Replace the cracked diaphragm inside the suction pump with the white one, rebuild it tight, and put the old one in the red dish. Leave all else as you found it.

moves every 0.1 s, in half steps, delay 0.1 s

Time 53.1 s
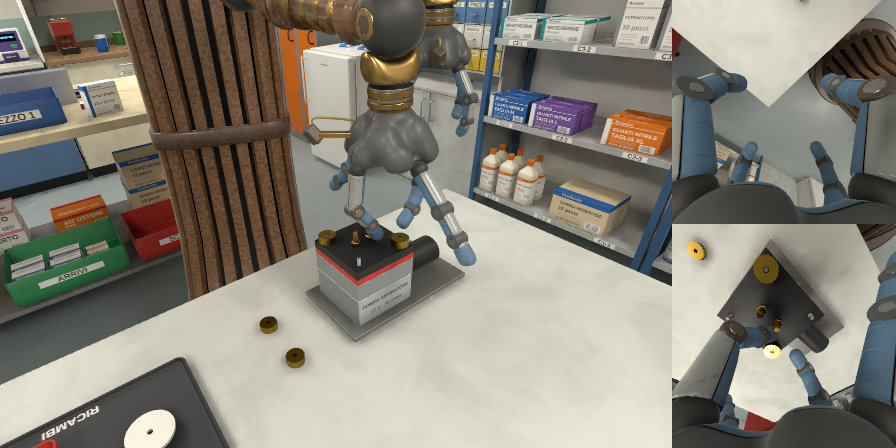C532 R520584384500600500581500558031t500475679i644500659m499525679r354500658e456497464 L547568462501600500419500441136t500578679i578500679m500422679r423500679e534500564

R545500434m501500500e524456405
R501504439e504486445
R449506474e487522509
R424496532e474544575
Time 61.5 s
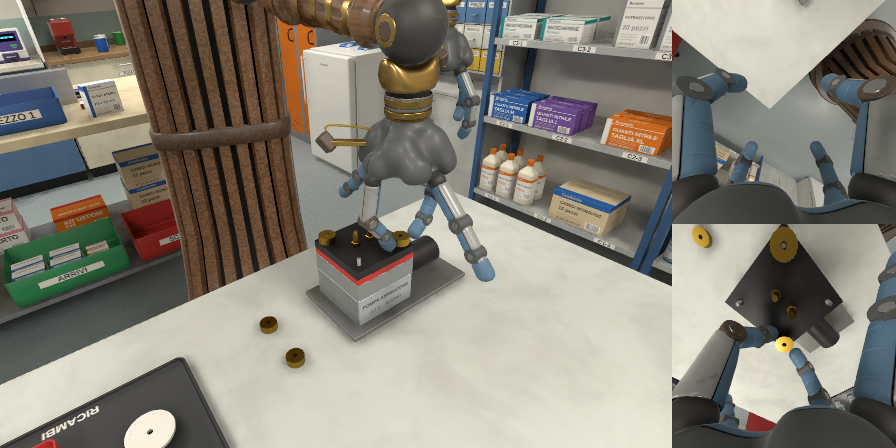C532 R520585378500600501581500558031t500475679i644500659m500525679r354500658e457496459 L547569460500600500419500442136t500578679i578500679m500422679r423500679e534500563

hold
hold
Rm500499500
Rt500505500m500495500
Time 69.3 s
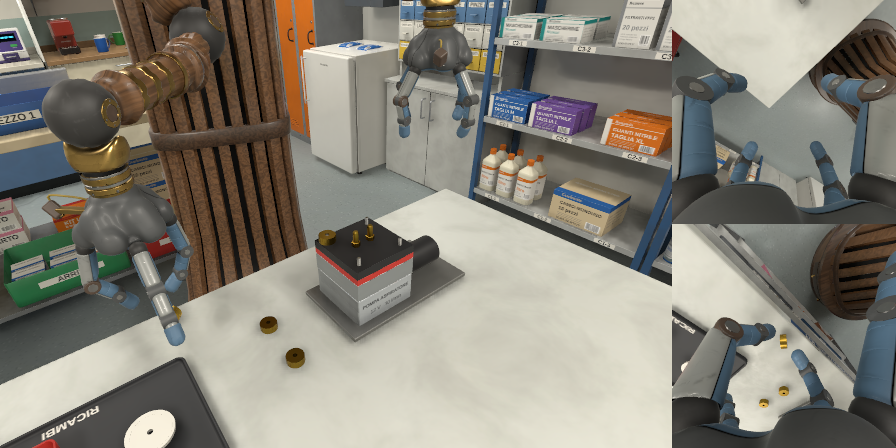C532 R421605373500600500581500559040t500470679i644500659m500530679r354500658e426524476 L547568461500600500419500442136t500578679i578500679m500422679r423500679e534500564

R494532503
R496524501
R499512499
R499504493
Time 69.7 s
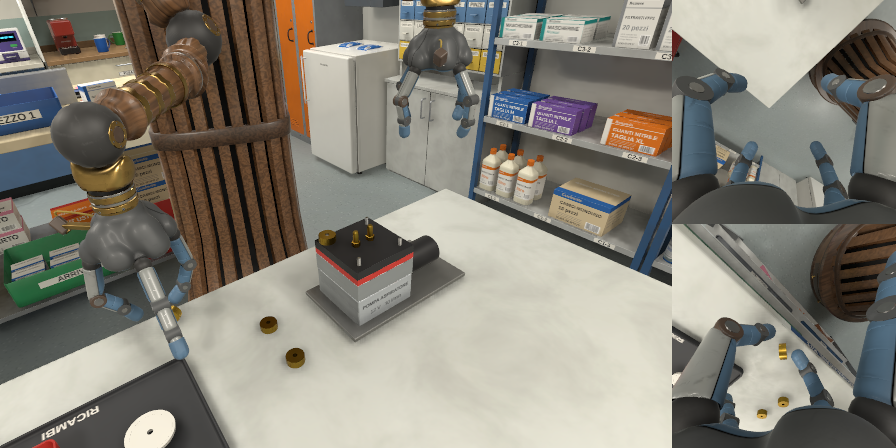C532 R420611373500600500581500559040t500470679i644500659m500530679r354500658e425525475 L547568461500600500419500442136t500578679i578500679m500422679r423500679e534500564

R498500489
R496498484
R496498484
R496498484
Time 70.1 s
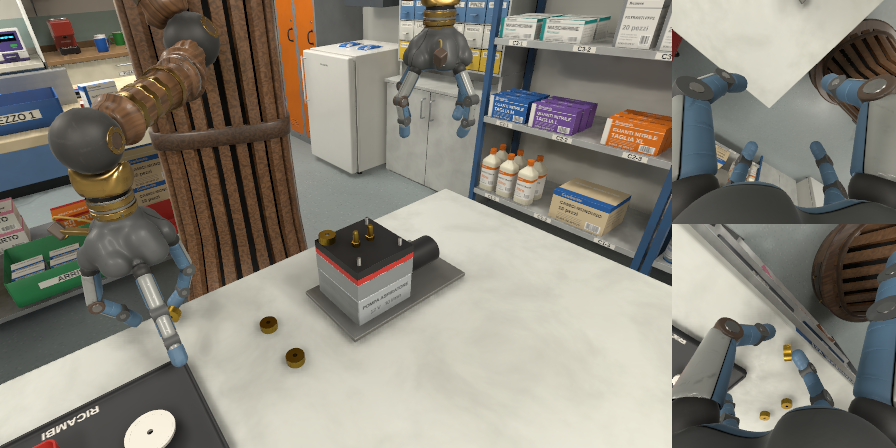C532 R420611370500600500581500559040t500470679i644500659m500530679r354500658e424526472 L547568461500600500419500442136t500578679i578500679m500422679r423500679e534500564

R498500489
hold
hold
hold
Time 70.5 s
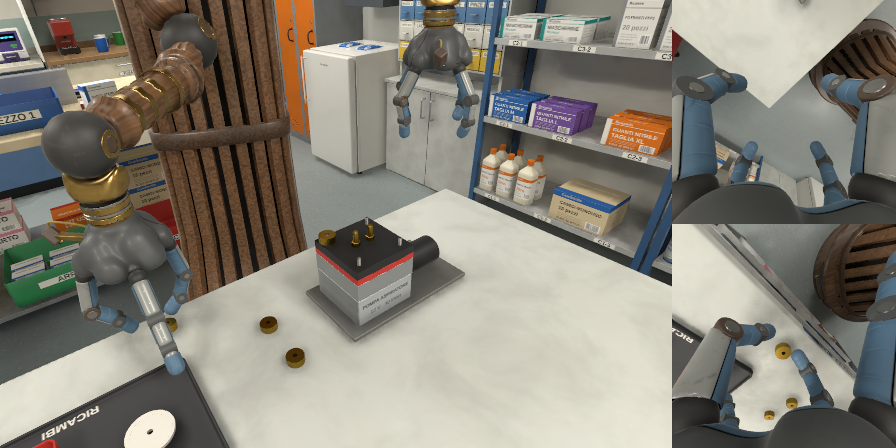C532 R420611368500600500581500559040t500470679i644500659m500530679r354500658e424526470 L547568461500600500419500442136t500578679i578500679m500422679r423500679e534500564

hold
R497486500t500505500i502500498m500496500
R499476501t500503499i501500499m500495498r501500501
R499482501t500502500i502500498m500498500r500500499
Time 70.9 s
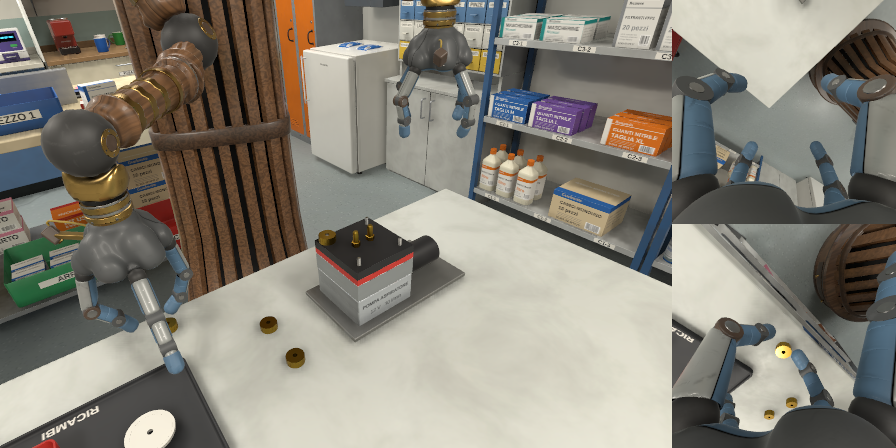C532 R420609368500600500581500559036t500473679i644500660m500528679r354500658e424526471 L547568461500600500419500442136t500578679i578500679m500422679r423500679e534500564

R500492503t500501499m500498499r500500499e510494499
R513480505t500505498i500500499m500493497r503500502
R532464508t500501500i503500497m500499500r499500499
R556454514t500503499i502500498m500496498r500500501
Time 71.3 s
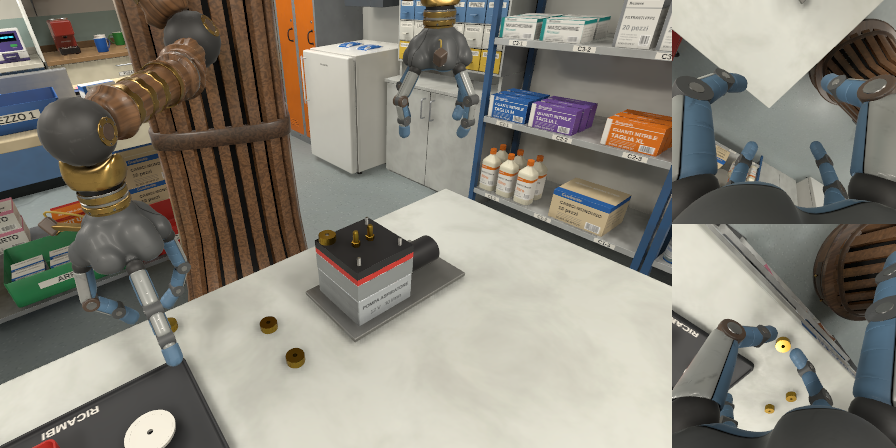C532 R421606368500600500581500559030t500475678i643500661m500525678r356500658e426524471 L547568461500600500419500442136t500578679i578500679m500422679r423500679e534500564

R573450517t500498501i505500495m500503502r498500499
R583448519t500501500i504500496m500499500r500500501e543468517
R586448519t500504498i501500499m500494497r504500503e545466516
R586450519t500499501i505500495m500502501r500500499e540466514
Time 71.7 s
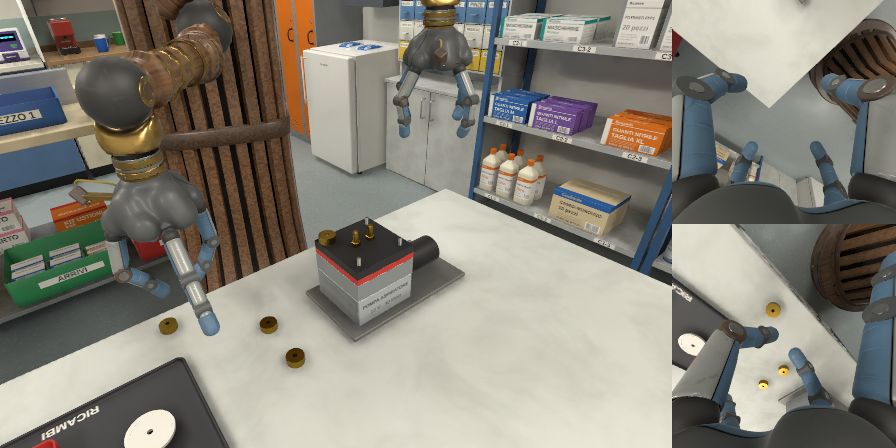C532 R436596371500600500581500559028t500476678i641500662m500524678r354500658e433519475 L547569461500600500419500442136t500578679i578500679m500422679r423500679e534500564

R583450519i505500496r498500498e538466511
R583450519e538466511
R586450519500500500500e536466510
R587452521i504500496e536464510
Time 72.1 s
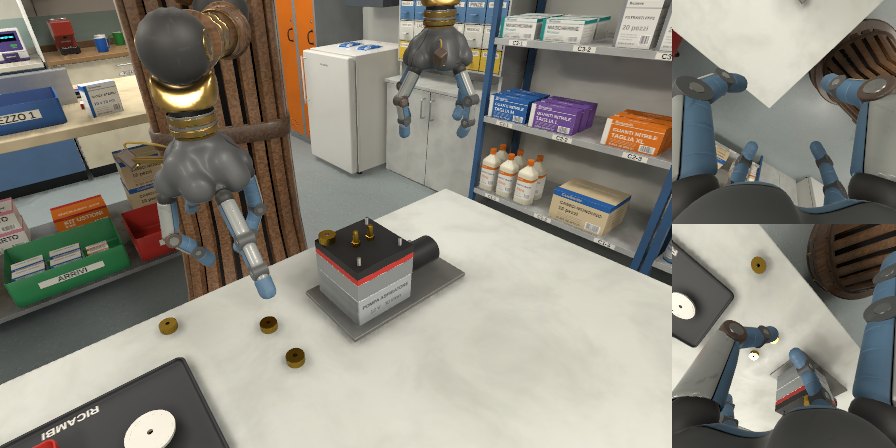C532 R458584376500600500581500559030t500475679i643500660m500525678r354500657e443510479 L547569461500600500419500442136t500578679i578500679m500422679r423500679e534500564

R587454521e537462507
R590466521i503500497e534464504
R591476519i504500496e531466501
R579488517e524472500
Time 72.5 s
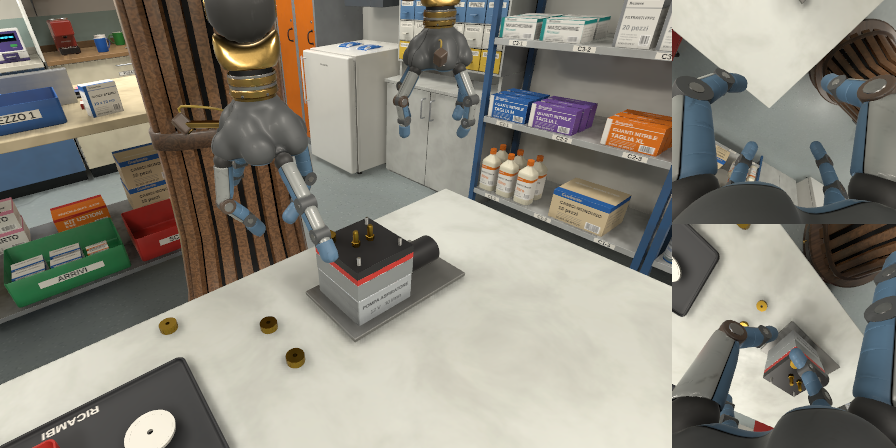C532 R478575380500600500581500559031t500475679i643500660m500525678r354500657e451503480 L547568461500600500419500442136t500578679i578500679m500422679r423500679e534500564

R562494514e517480498
R543498512i503500497e511486498
R527498508
R511498506
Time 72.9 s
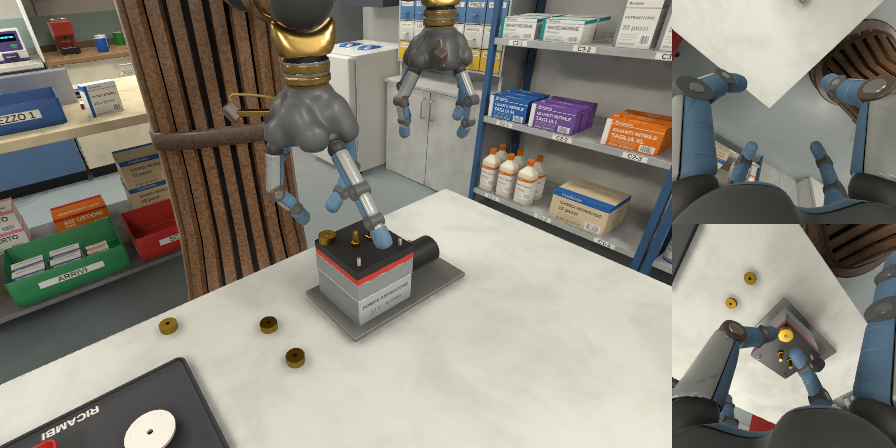C532 R490574382499600500581500559031t500475679i643500661m500525679r354500657e453500480 L547569461500600500419500442136t500578679i578500679m500422679r423500679e534500564

Ri503500497
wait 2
Ri503500497
R499500501
R497508500i503500497
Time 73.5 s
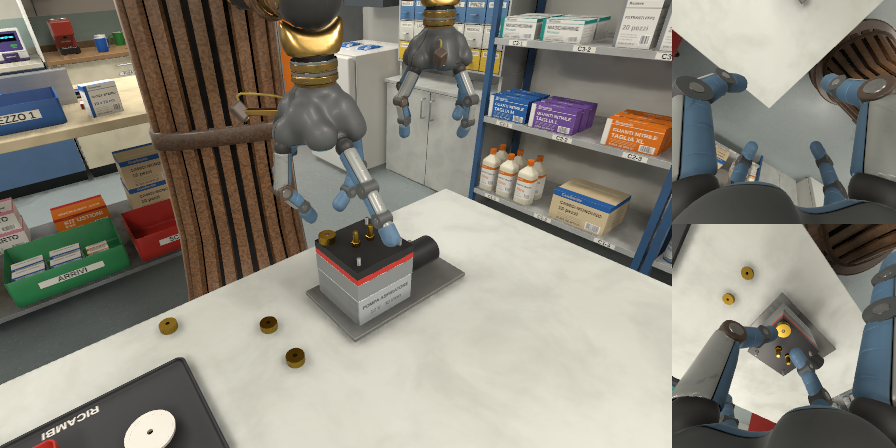C532 R492574383500600500581500559031t500475679i640500662m500525679r354500657e453499480 L547568461500600500419500442136t500578679i578500679m500422679r423500679e534500564

R497518500i503500497
R497530500i506500494
R499540501
R496534501
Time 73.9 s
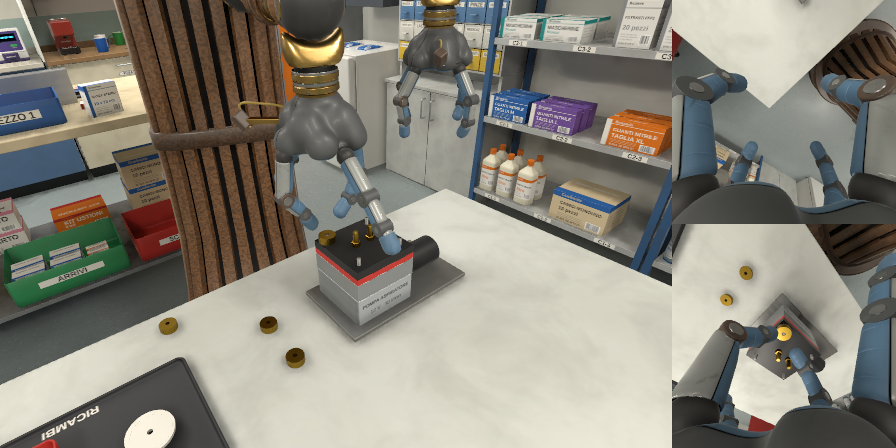C532 R492580383500600500581500559031t500475679i639500663m500525679r354500657e452502478 L547568461500600500419500442136t500578679i578500679m500422679r423500679e534500564

R497522497
R502510476e511492474
R499502463
R470498500
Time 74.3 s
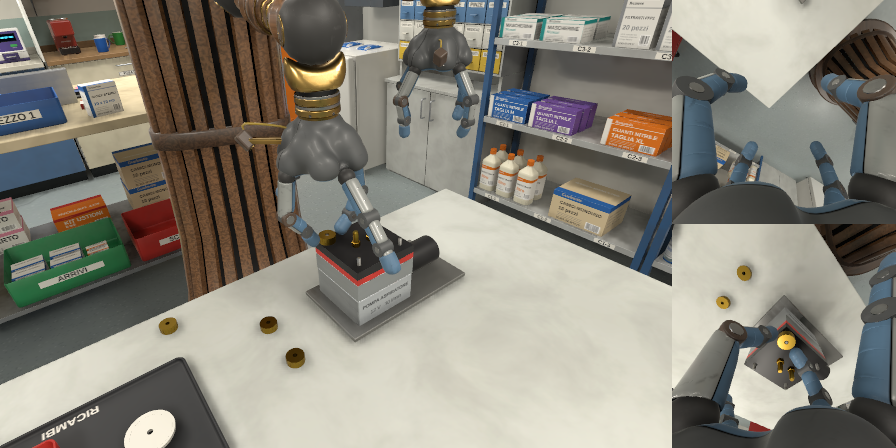C532 R492584380500600500581500559031t500475679i640500663m500525679r354500657e452502476 L547568461500600500419500442136t500578679i578500679m500422679r423500679e534500564

R447498549
R476498568e479512563
R522502550m506494499e503492530
R564500498m503497499e528474471
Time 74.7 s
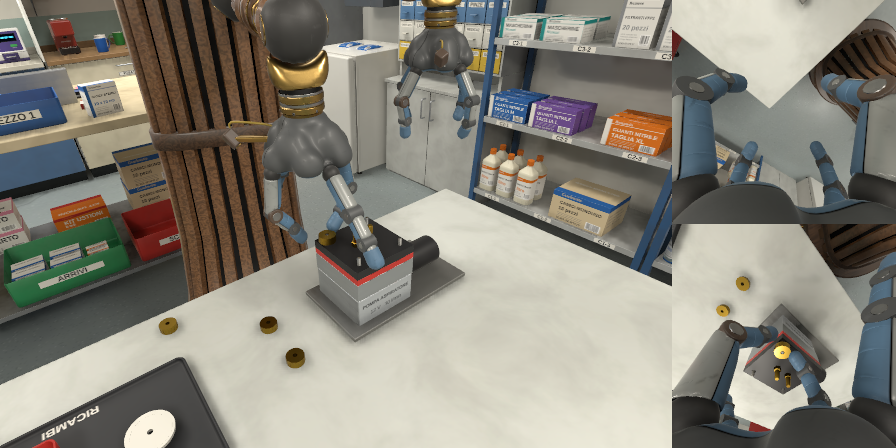C532 R487584386501600500581499558034t500475679i640500663m498528679r354500657e449504483 L547569461500600500419500442136t500578679i578500679m500422679r423500679e534500564

R566500448m501499500e536470426
R525500433e521482434
R469506455t500506498e500506470
R430500507e478524529
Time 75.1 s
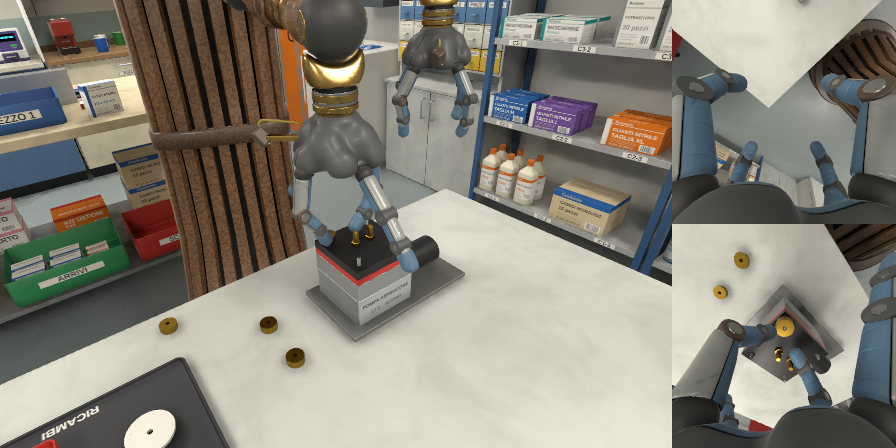C532 R496584378499600500581501559032t500474679i640500663m500525679r354500657e453500472 L547569460500600500419500442136t500578679i578500679m500422679r423500679e534500564

R427494556t500501500e466530569
R473496571e477514564
R523502549t500499500m509492497e500494527
R565500494
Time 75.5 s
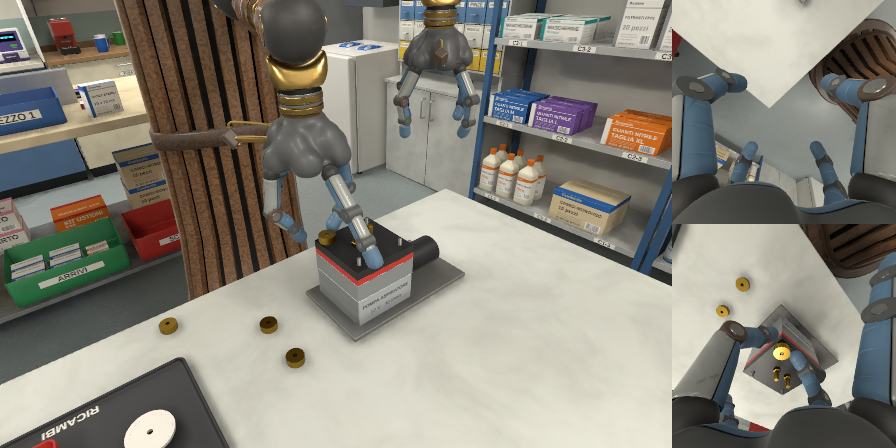C532 R488584388501600499581500559032t500475679i640500663m499527680r354500657e449503484 L547568461500600500419500441136t500578679i578500679m500422679r423500679e534500564

R567500446m500499500
R524500432
R471508453t500504499e501502469
R429502506t500501500e480520529
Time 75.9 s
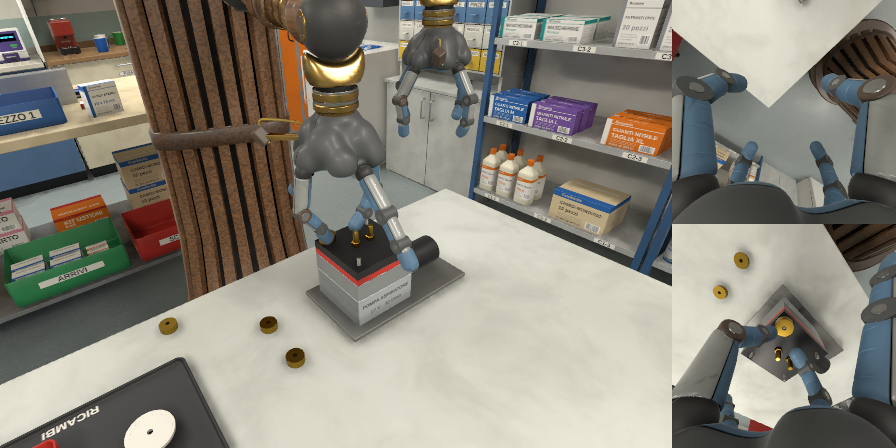C532 R497584380499600500581501559032t500474679i640500663m500525679r354500657e454500473 L547569461500600500419500442136t500578679i578500679m500422679r423500679e534500564

R427494556e467528571
R473494571e477514564
R525500551m506491496e499494525
R565502494m503496498e527476467
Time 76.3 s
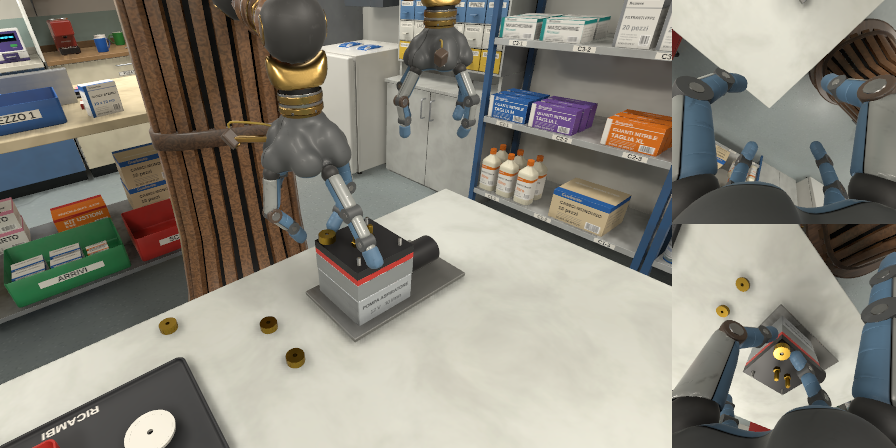C532 R488584387501600499581500559032t500475679i640500663m499527680r354500657e449503484 L547568461500600500419500441136t500578679i578500679m500422679r423500679e534500564

R567502446m501499499e538470427
R524500432e524484434
R472506452e500504467
R432500506e478524526
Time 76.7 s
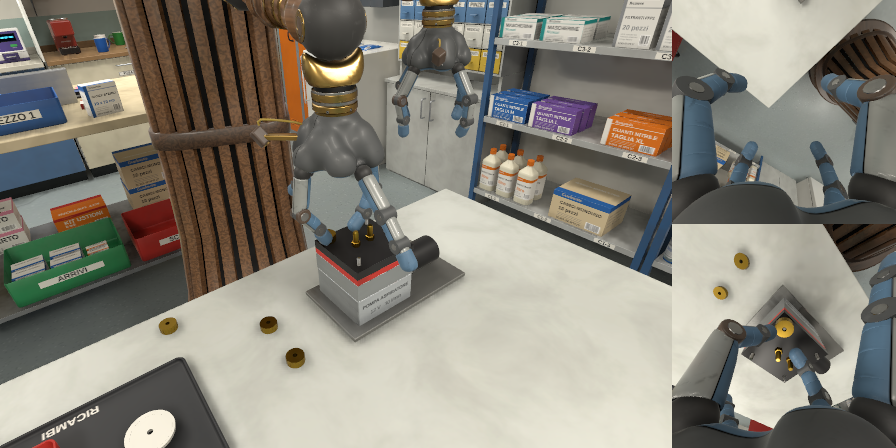C532 R496584378499600500581501559031t500474679i640500663m500525678r354500657e454500472 L547569460500600500419500442136t500578679i578500679m500422679r423500679e534500564

R427494556e466528569
R473496571m503500500
R525502551m507493498
R564502496m503497499
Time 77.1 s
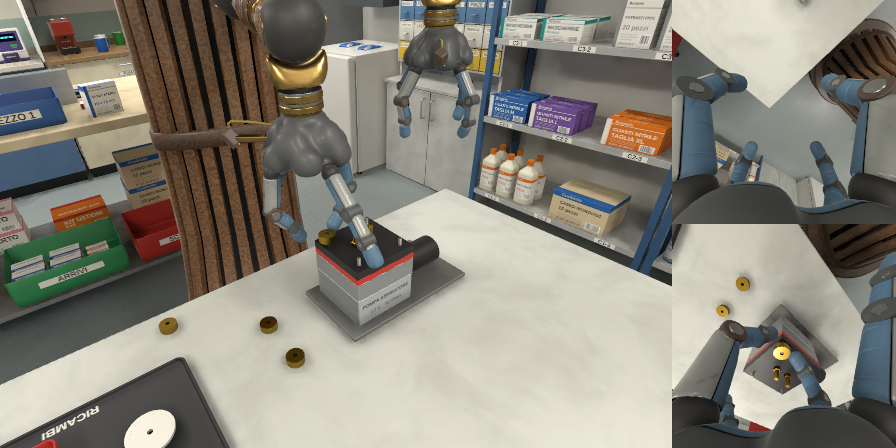C532 R487584386501600500581499559034t500475679i640500663m498528679r354500657e449504483 L547568461500600500419500441136t500578679i578500679m500422679r423500679e534500564

R566502445e540468425
R524500432e527478435
R474504454t500507498e501502469
R432500506t500502499e479524527
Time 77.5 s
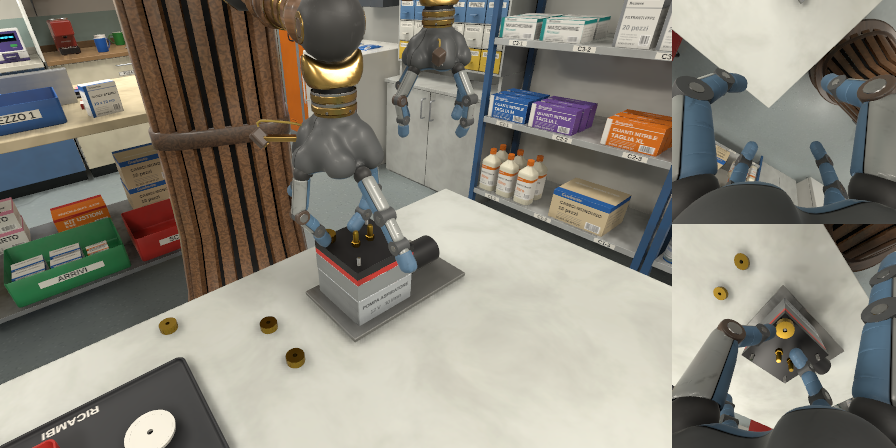C532 R496584378499600500581501559032t500474679i640500663m500525679r354500657e454500472 L547569460500600500419500442136t500578679i578500679m500422679r423500679e534500564

R428494555e466530569
R474494573e479514563
R523500552m509491498e500492527
R564502496m502496499e527474467
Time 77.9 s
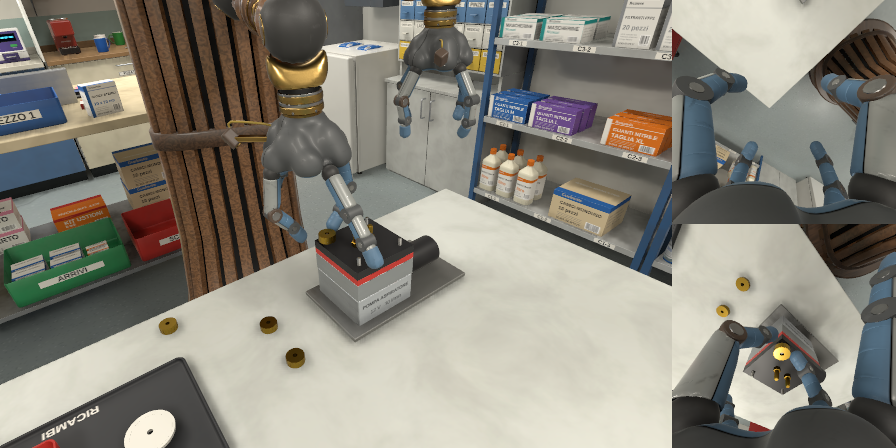C532 R487584386501600500581500559033t500475678i640500663m499528680r354500657e449504483 L547568461500600500419500441136t500578679i578500679m500422679r423500679e534500564

R569502445m500499500e539470424
R526500430t500501500e523484433
R474506454t500507498e500504470
R432500506t500502500
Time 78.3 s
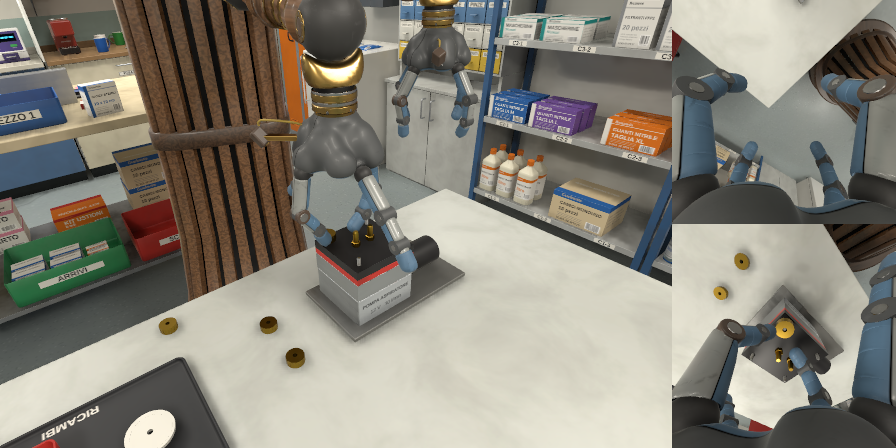C532 R497584380499600500581501558032t500473679i640500663m500525679r354500657e454499473 L547569461500600500419500442136t500578679i578500679m500422679r423500679e534500564

R427494556
R473494571
R523500549m509492497e503490527
R565500494e531470469
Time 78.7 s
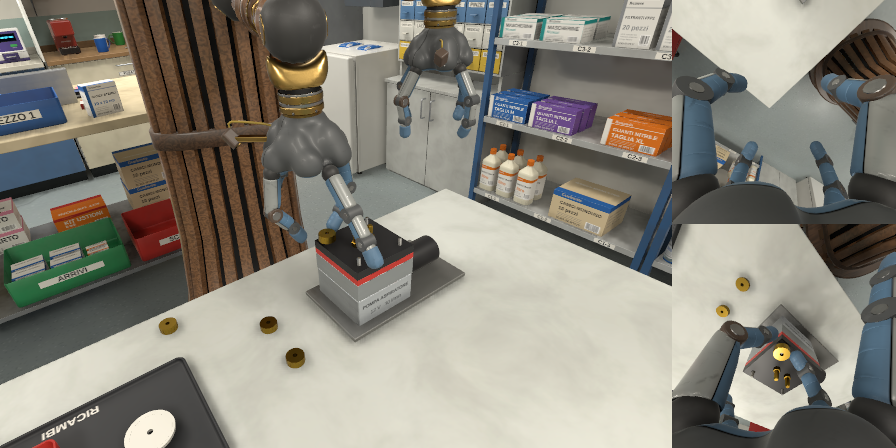C532 R487584386501600499581500559033t500475679i640500663m498528680r354500657e448504483 L547568461500600500419500441136t500578679i578500679m500422679r423500679e534500564

R569502445e540468425
R526500430t500502499e523484433
R472504455t500508497e500504470
R432500508t500502499e478524529
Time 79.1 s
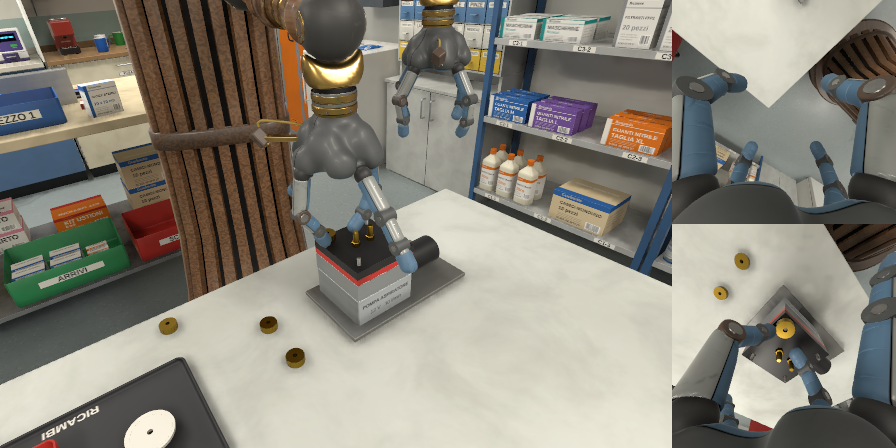C532 R496584378499600500581501559031t500474679i640500663m500525679r354500657e454500472 L547569460500600500419500442136t500578679i578500679m500422679r423500679e534500564

R428496558e466530569
R473494571m503499500e478514561
R523500549m509492498e500494524
R565502494m502497499e527476467
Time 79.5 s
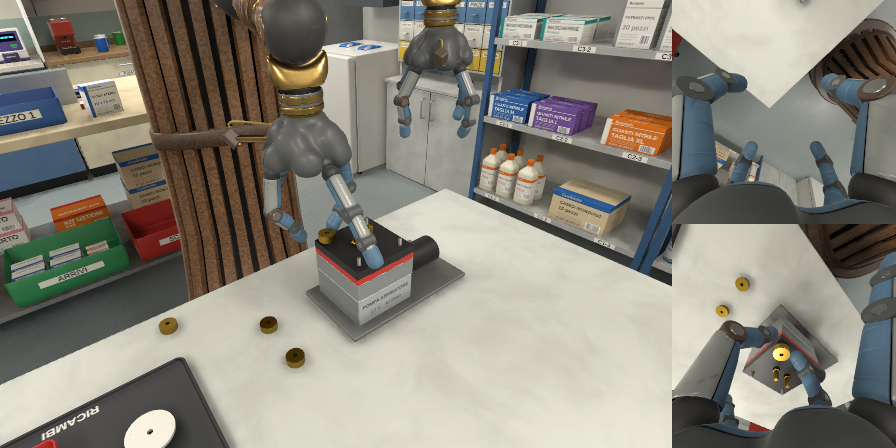C532 R487584386501600500581500559033t500475679i640500663m498528680r354500657e449504483 L547568461500600500419500441136t500578679i578500679m500422679r423500679e534500564

R567502446e537470425
R526498430e524482434
R474502454t500509497e500504470
R432498508t500503499e478524529
